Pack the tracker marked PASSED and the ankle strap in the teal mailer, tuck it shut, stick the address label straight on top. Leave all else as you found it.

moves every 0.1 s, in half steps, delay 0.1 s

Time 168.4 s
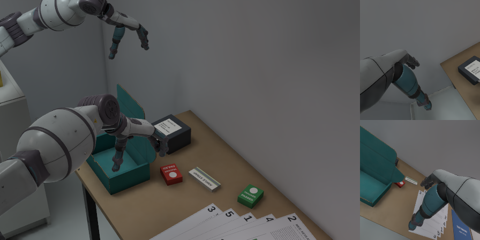C536 R469745540499600500584501555119t521486652i530630654m506630655e394686423 L452738687500600499417500444119t522514652i530370654m506370654e336732719

hold
L500486500
L500466500
L500454500
L500454500
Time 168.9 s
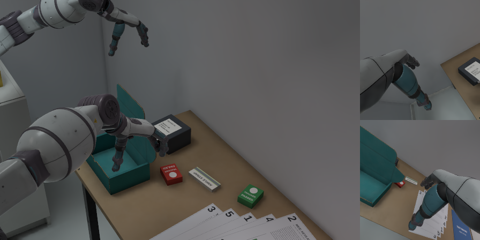C536 R469745540499600500584501555119t521486652i530630654m506630655e394686423 L452733687500600499417500444119t522514652i530370654m506370654e337731719

L500468500
hold
hold
L500500500
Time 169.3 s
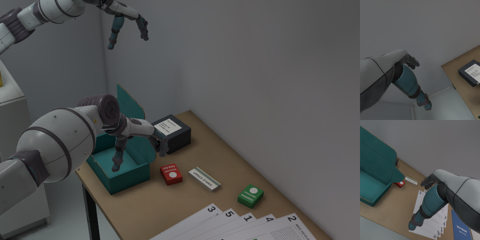C536 R469745540499600500584501555119t521486652i530630654m506630655e394686423 L452728687500600499417500444119t522514652i530370654m506370654e338728718

B497498500
B489493499
B478486499
B467479498
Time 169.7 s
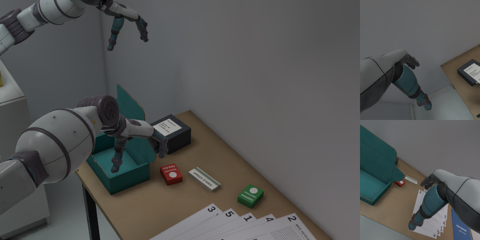C536 R468746538499600499584501555119t521486652i530630654m506630655e393686421 L451729685500600499417499445119t522514652i530370654m506370654e338728716

B458473497
B451469497
B448467497
B448466497
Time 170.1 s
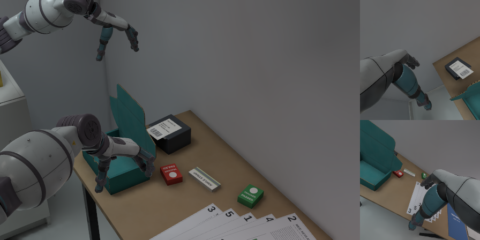C536 R457745512499600500584501554119t521486652i530630654m506630655e381686396 L441727659500600499416500445119t522514652i530370654m506370654e328728691

B450467497
B454470497
B460475498
B469481498
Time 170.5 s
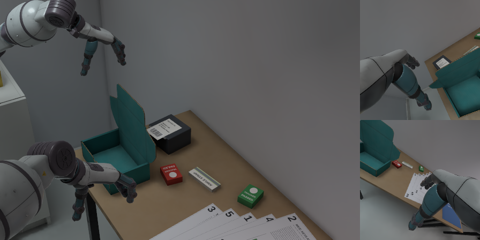C536 R447745488499600500585500553119t521486652i530630654m506630655e370686373 L432727635500600500416500446119t522514652i530370654m506370654e320728668

L501504506 B479487499
B491494499
hold
hold
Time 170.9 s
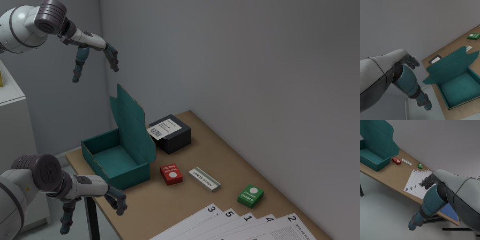C536 R444745482500600500585500553119t521486652i530630654m506630655e367687367 L430727629500600500416500446119t522514652i530370654m506370654e318728662

hold
hold
hold
hold
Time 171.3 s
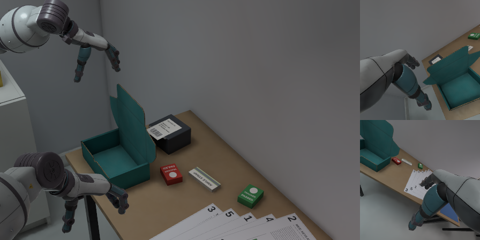C536 R444745482499600500585501553119t521486652i530630654m506630655e367686367 L430727630500600499416500446119t522514652i530370654m506370654e318728663

hold
hold
hold
R517512511509502495500t500501500i500499500m500499500 L502506504499500498500t500499500i500501500m500501500
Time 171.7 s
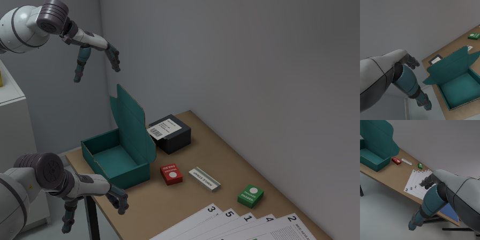C536 R444745483499600500585501553119t521486652i530630654m506630655e367686367 L430728630500600499416500446119t522514652i530370654m506370654e318728663

R540528525520504490500t500504501i500496501m500495500 L505514509t500496501i500504501m500505500
R564544537534504483500t500507501i500493501m500492500 L509522513496500497500t500493501i500507501m500508500
R578554545543504478500t500509501i500491501m500490500 L513528516493500495500t500491501i500509501m500510500
R583554552541506479500t500511500i500490500m500490500 L512532519492500493500t500489500i500510500m500510500
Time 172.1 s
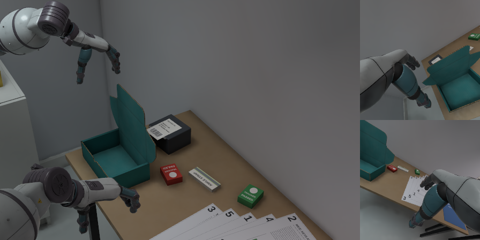C536 R457753491510597521585480548108t522494653i530622655m506622654e374699365 L432732632503600496416500446108t522506653i530378655m506378654e316731664

R585548555536510482500t500511500i500490500m500489500 L509534522491500491500t500489500i500510500m500511500
R572534548524510490500t500511500i500490500m500489500 L507530521489500492500t499489500i500510500m500511500
R553522538513510495500t500508501i500496500m500496500 L506520517490500494500t499490500i500510500m500511500
R544514529507510496500t500502500i500501500 L506514511493500495500t500489500i500511500m500511500
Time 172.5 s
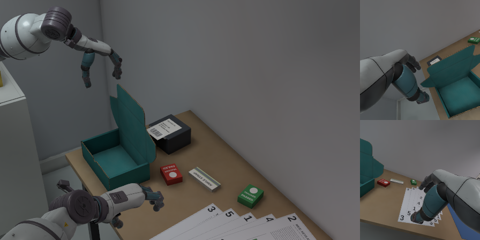C536 R472760501519591538586466537083t522507653i530610655m506610654e389725366 L434738636508599490416501446081t521493653i530392655m506392654e312738666

R541514524505510497500t500501500i500499500m500498500 L503514510495500494500t500489500i500510500m500511500
R541514524504510500500t500505500i500496500 L506516511495500494500t500490500i500510500m500511500
R545514531503512501500t500517500i500488500m500493500e555644559 L506518512493500495500t500490500i500511500m500511500
R551514537501514502500t500499500i500500499m500499500e559626575 L506520512491502496500t500491500i500511500m500511500
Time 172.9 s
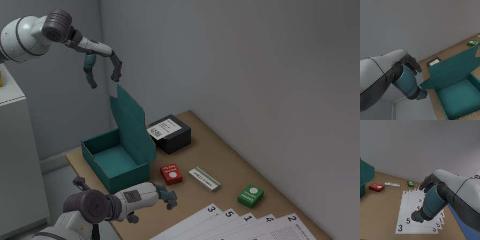C536 R480762505522589539588465531078t522510654i530608655m506609654e398748372 L435740638511598486416502446058t521482653i530403655m506404654e311741666

R552514540500514504500i500502500e561598583 L506522515488502495500t500491500i500511500m500510500
R552514540500516504500i500505500 L506520515487500493500t500491500i500506500m500505500
R563514548498520505500 L506522517487500493500t500499499i500504499e479524507
R582516559497526511500 L507524519486500491500t501488497i500510497m500506498e480520506
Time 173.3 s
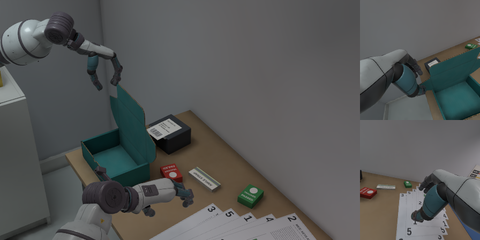C536 R494765515523590537593469518080t521508654i530608655m506608654e413774394 L437745641516596477415501447035t521470653i530415655m506414654e307747667

R595520570494532514500 L508530520485500492500t500499500i500501500m500501500
R601522578490536516500 L508530520486500494500t500499500i500500501m500501500
R601522583490538516500 L508524516488500495500t501492499i500504500m500502500
R600522581490540516500e560490667 L506518511493500495500t500501501i500498500m500499500
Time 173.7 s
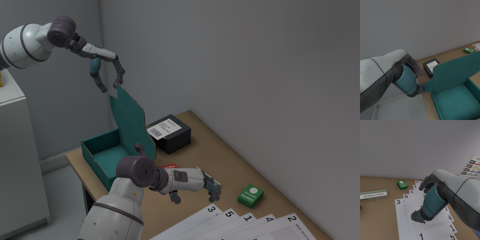C536 R516770530518594528598482496080t521507653i530608655m506608654e429781428 L439751644520592467415499447028t522466652i530419654m506417654e304752668

R599526577492542515500e549476664 L504512507
R599528577491544514500e539464662 L502506504499500498500
R593534576492542511500e527458657
R586536570495538507500e515456647
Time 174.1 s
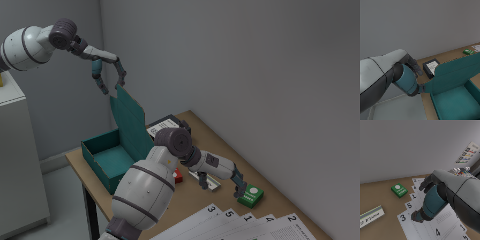C536 R534776544513597519595493470080t521507653i530608655m506608654e437776455 L439753645521592466415500447031t521468653i530416654m506416654e303753668

R577538566498536505500e504454638
R565542556499532503500e495456626
R559544548499528498500e488456612
R553546542501524497500
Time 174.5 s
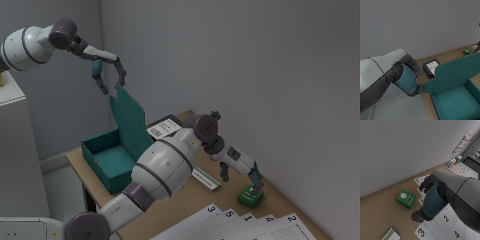C536 R551786558511598515584499446080t521507653i530608655m506608654e438763491 L439752645521592466415500447032t521468653i530416654m506416654e303753668

R543550534503520496500
R532548526502516495500
R520532512
hold
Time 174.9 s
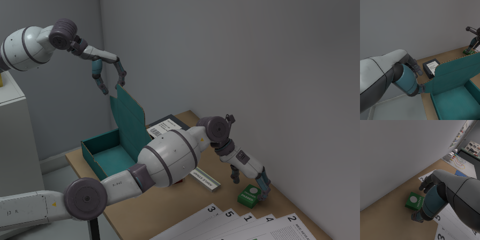C536 R558795564513598515578500437080t521507653i530608655m506608654e434754509 L439753645521592466415500447032t521468653i530416654m506416654e303753668

hold
hold
hold
hold
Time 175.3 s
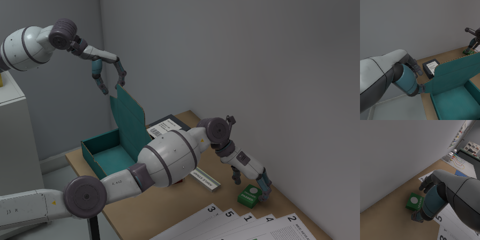C536 R559795564514598515577499437080t521507653i530608655m506608654e434755508 L439752645521592466415500447032t521468653i530416654m506416654e303753668

R501500502 L499500503
R501500502
hold
hold
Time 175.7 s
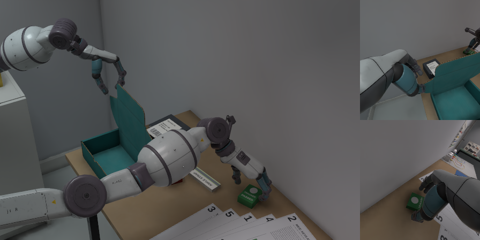C536 R559795564514598515577499437080t521507653i530608655m506608654e434755509 L439752645521592466415500447032t521468653i530416654m506416654e303753668

hold
R502506495t500503500i500497500m500497500
R504514491500502500500t500505500i500496500m500495500
R504520491i500496500m500495500
R501522497t500504500i500496500
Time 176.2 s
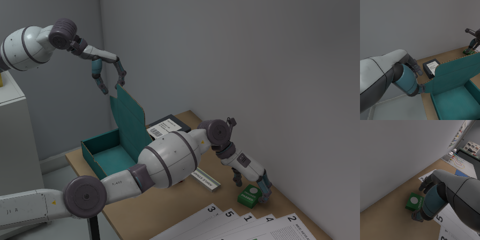C536 R559797563514598515577499436074t522511653i530605655m506604654e434755508 L439752645521592466415500447032t521468653i530416654m506416654e303753668

R499524498t500503500
R499524498t500499500i500499500
R499522498t500501500i500499500m500499500
R500518500
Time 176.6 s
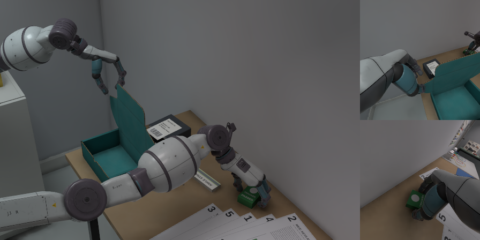C536 R559802563514598515577499436069t522513654i530602655m506603655e434758508 L439752645521592466415500447032t521468653i530416654m506416654e303753668

hold
hold
hold
R500504500t500501500i500498500m500498500
R500500500t500505500i500495500m500495500
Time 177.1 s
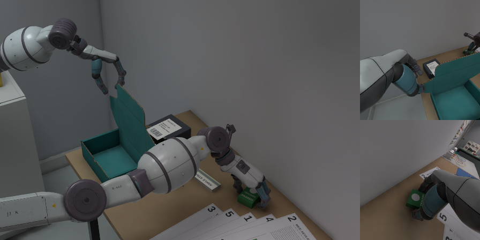C536 R559803562515598515577498436068t522514653i530602655m506602654e433758508 L439752645521592466415500447032t521468653i530416654m506416654e303753668

Rt500508500i500492500m500491500
R501500502t500510500i500490500m500489500
Rt500510500i500495500m500494500
R500500500t500499500i500499500m500501500
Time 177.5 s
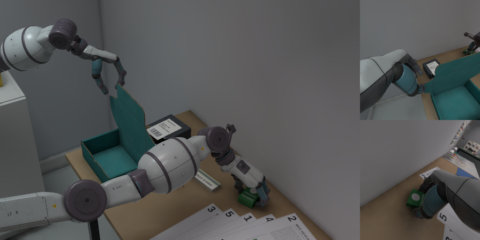C536 R559803563515598515577498436054t522520654i530594655m506595654e433758508 L439752645521592466415500447032t521468653i530416654m506416654e303753668

Rt500505499i500496499m500499499
R502496499t500511498i500491498m500497499
R500474500t501517497i500489498m500495499
R497452499
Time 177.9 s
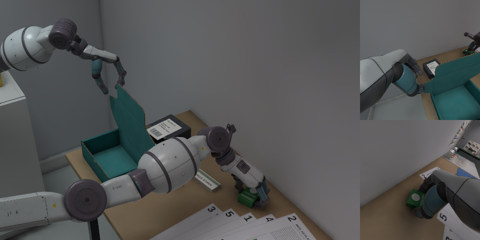C536 R559802563514598515577498436052t522521653i530593654m506594654e433758508 L439752645521592466415500447032t521468653i530416654m506416654e303753668

R483446493501498502500t501517497i500488498m500493499
R465456489503496505500
R442468480506494508500e516554413
R423474477507494510500m500494499e513558403
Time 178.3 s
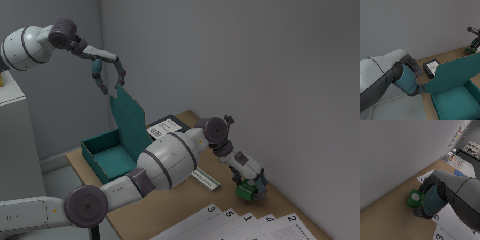C536 R554791561513598517578501438050t522522653i530592654m506593654e436763496 L439752645521592466415500447032t521468653i530416654m506416654e303753668

R406478474507492510500
R389476476506492512500
R378476478506492512500
R374476482506492512500
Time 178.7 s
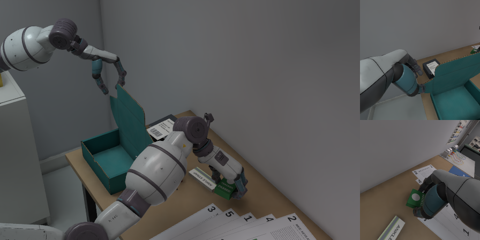C536 R535787556508597521581507441050t522522653i530592654m506593654e437774481 L439752645521592466415500447032t521468653i530416654m506416654e303753668

R371480490505492513500e490538451
R370480497502492512500e495518455
R370478506500492509500e512466433
R369478516499492507500e527418421
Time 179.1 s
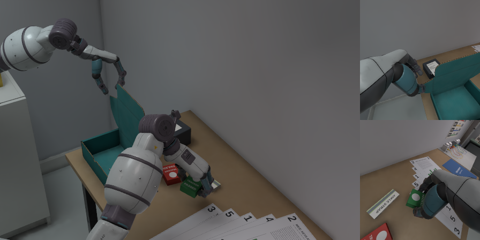C536 R504782555501597525584513447050t522522653i530592654m506593654e436781464 L439752645521592466415500447032t521468653i530416654m506416654e303753668

R370480522497492506500e528398436
R372484535496492505500e523402470
R376486548495492503500e520406499
R382488563494490501500e517406529
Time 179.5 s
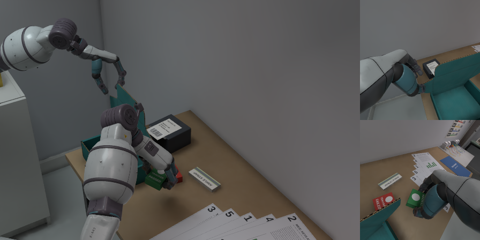C536 R480778559500597523586512450050t522522653i530592654m506593654e440765455 L439752645521592466415500447032t521468653i530416654m506416654e303753668

R391490577492490497500e514412558
R400494590491488496500e508424586
R411500602492488493500e502424600
R424502614495486491500e494406607
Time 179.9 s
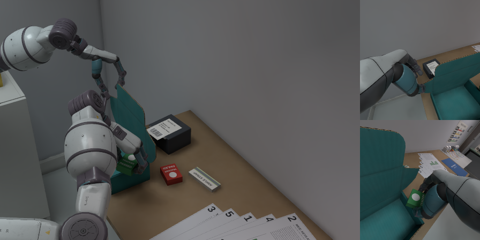C536 R456777574502598518590506456050t522522653i530592654m506593654e443747466 L439752645521592466415500447032t521468653i530416654m506416654e303753668

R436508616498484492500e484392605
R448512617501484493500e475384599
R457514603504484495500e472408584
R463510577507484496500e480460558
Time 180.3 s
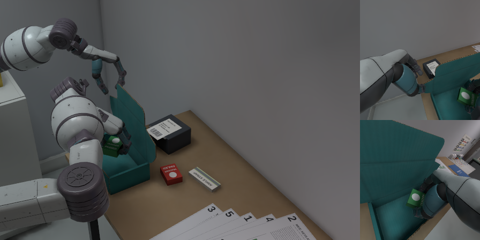C536 R443779599507599515594499466050t522522653i530592654m506593654e440725489 L439752645521592466415500447032t521468653i530416654m506416654e303753668

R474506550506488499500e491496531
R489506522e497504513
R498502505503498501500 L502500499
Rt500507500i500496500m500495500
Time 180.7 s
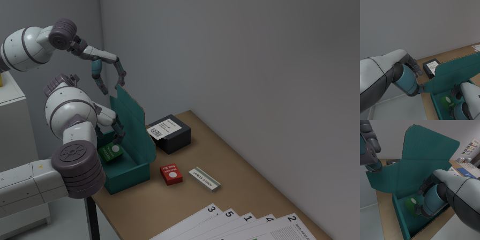C536 R437781611507598518596498473030t522535651i530582653m506588653e437720498 L439753645521592466415500447032t521468653i530416654m506416654e303754668

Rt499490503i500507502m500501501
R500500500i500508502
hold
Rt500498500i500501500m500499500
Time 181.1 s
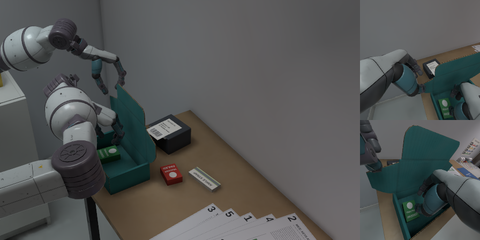C536 R437781611507598519596498473035t522531653i530586654m506588654e437720498 L439753645521592466415500447032t521468653i530416654m506416654e303754668

R511500486500498500500t500497500i500503500m500502500
R525500465499496498500t500494500i500506500m500506500
R537498436501496497500t500490500i500509500m500509500e516494426
R539496414501496497500t500489500i500510500m500511500e517492403
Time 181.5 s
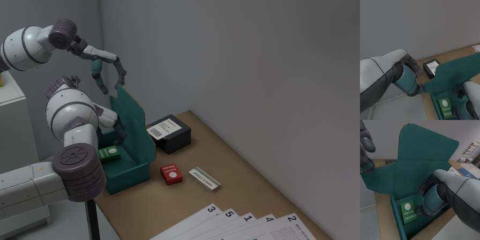C536 R439781607507598519597498475044t521526653i530590654m506590654e438720494 L439753646521592466415500447032t521468653i530416654m506416654e303754668

R542494395502496499500t500492500i500508500e517498381
R547496386502494499500e513506365
R557496385502488499500t500498500e505510353
R569496390501482502500e495510347
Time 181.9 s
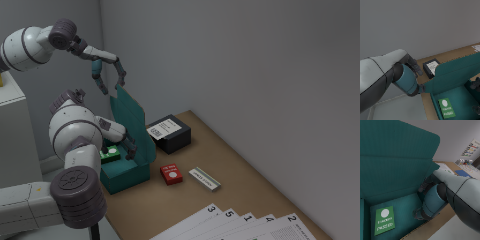C536 R450780583508597521598496480065t521515653i530601654m506601654e441721461 L439753645521592466415500447032t521468653i530416654m506416654e303754668

R584504400497476504500e487514362
R598512420496470505500e483518380
R610516452493464504500e486520421
R618520484492458502500e493518461
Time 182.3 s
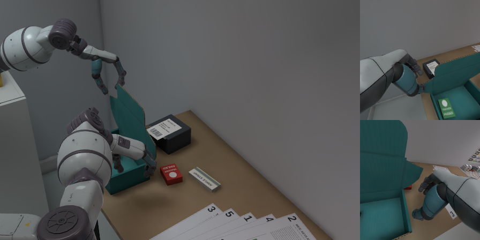C536 R468781564502598520600499499066t521515653i530601654m506601654e438724437 L439752645521592466415500447032t521468653i530416654m506416654e303754668

R619522513491456500500e502516499
R616522532490456498500e510512537
R612522550489456497500e515512564
R606526562488456495500e516518579
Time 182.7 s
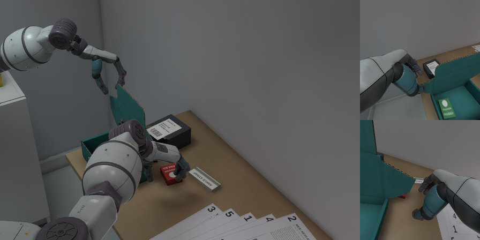C536 R493785567495599511595501532066t521515653i530601654m506601654e440727443 L439752645521592466415500447032t521468653i530416654m506416654e303754668

R601528569489458492500e516522595
R596530572490462489500e512520606
R580528562493468490500
R557534545494474492500
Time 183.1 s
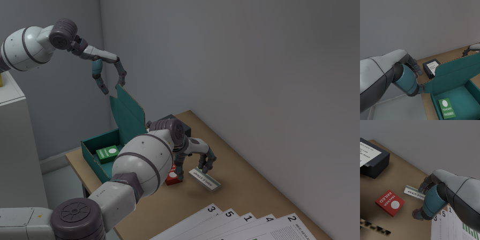C536 R512790579497600502583502556066t521515653i530601654m506601654e442730459 L439752645521592466415500447032t521468653i530416654m506416654e303753668

R533526525497484495500
R514512513
hold
hold
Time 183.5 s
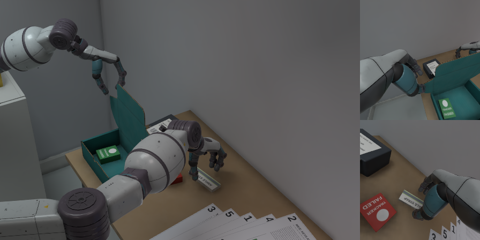C536 R521796584500600498575502567066t521515653i530601654m506601654e443734470 L439753645521592466415500447032t521468653i530416654m506416654e303754668

hold
hold
R498512505t500503500i500498500m500498500
R497524506t500506500i500495500m500495500
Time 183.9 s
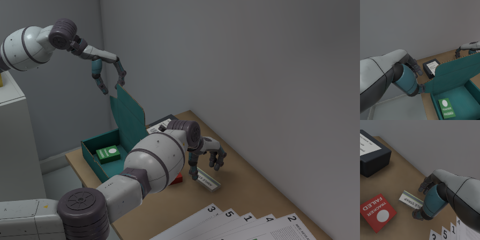C536 R521795585500600499575501566066t521515653i530601654m506601654e443734470 L439753645521592466415500447032t521468653i530416654m506416654e303754668

R498532505i500495500
R500532504t500501500i500499500m500500501
R499528503t500506499i500496500m500498500
R500522500t500499500i500499500m500499500
